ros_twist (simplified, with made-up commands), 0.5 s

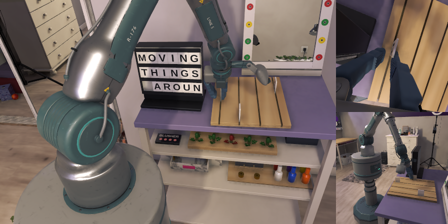R 631 1 42, 32 16 -93, 45 -89 0, 18. Camera -179 -437 638, 60 54 -58, 61 -79 -11

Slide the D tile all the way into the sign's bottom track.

twist: {linear: {x: -0.001, y: 0.001, z: 0.000}, angular: {x: 0.00, y: 0.00, z: 0.00}}
gripper: {position: 0.000}
